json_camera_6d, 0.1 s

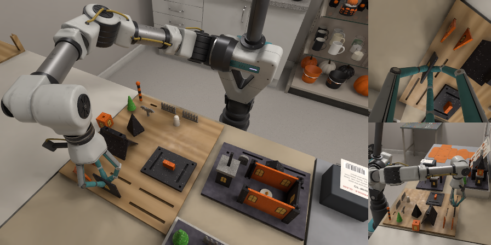R -225 165 619, -1 68 74, 46 -65 60, 2, tips 0 -9 199, 4 4 199, -5 4 199. Base. Camera 651, 1 -68 -74
{"arm": {"position": [-0.225, 0.165, 0.619], "rotation": [-0.887, -0.346, 0.305, 0.461, -0.650, 0.605], "gripper": 0.002, "thumb": [0.000, -0.009, 0.199], "index": [0.004, 0.004, 0.199], "middle": [-0.005, 0.004, 0.199]}, "base": [0.000, 0.000, 0.000]}

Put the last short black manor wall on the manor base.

{"arm": {"position": [-0.225, 0.158, 0.612], "rotation": [-0.887, -0.346, 0.305, 0.461, -0.650, 0.604], "gripper": 0.010, "thumb": [0.000, 0.006, 0.194], "index": [-0.013, -0.009, 0.190], "middle": [0.011, -0.007, 0.191]}, "base": [0.000, 0.000, 0.000]}
